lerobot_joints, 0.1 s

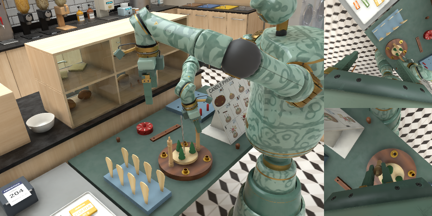R joints 81 15 -95 97 -125 107 36, 358 -24 152, -25 -6 -97, -22 98 0, 21. L joints 135 38 -113 78 162 -123 79, 507 266 480, 0 0 -100, 0 -100 0, 110. Torso joints 370. Base. Camera 374 1056 853, 12 -87 -48, -99 -9 -7
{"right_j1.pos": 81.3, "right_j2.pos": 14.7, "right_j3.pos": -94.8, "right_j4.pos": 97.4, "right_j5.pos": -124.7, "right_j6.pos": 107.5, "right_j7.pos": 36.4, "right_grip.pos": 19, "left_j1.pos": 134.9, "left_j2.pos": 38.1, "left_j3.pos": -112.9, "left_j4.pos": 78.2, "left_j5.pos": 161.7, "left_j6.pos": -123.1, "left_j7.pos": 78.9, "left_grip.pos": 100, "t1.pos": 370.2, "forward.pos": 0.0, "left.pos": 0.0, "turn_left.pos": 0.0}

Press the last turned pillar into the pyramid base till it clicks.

{"right_j1.pos": 81.3, "right_j2.pos": 14.8, "right_j3.pos": -94.9, "right_j4.pos": 97.5, "right_j5.pos": -124.8, "right_j6.pos": 107.4, "right_j7.pos": 36.4, "right_grip.pos": 0, "left_j1.pos": 134.9, "left_j2.pos": 38.1, "left_j3.pos": -112.9, "left_j4.pos": 78.2, "left_j5.pos": 161.7, "left_j6.pos": -123.0, "left_j7.pos": 78.9, "left_grip.pos": 100, "t1.pos": 370.2, "forward.pos": 0.1, "left.pos": 0.1, "turn_left.pos": 0.0}
